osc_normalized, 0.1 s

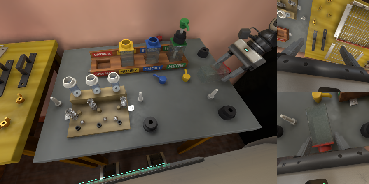R 393 -413 828, 1 53 -85, 100 -2 0, 66. L 412 372 1106, 0 0 -100, 0 100 0, 110. Base. Head -11 56. Camera 109 -14 1211, 55 -11 -83, -20 -98 0

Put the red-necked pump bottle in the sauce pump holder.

[0.002, 0.002, -0.004, 0.100, -0.011, 0.006, -0.20, 0.000, 0.000, 0.000, 0.000, 0.000, 0.000, -1.00, 0.000, 0.000, 0.000, 0.000, 0.000]
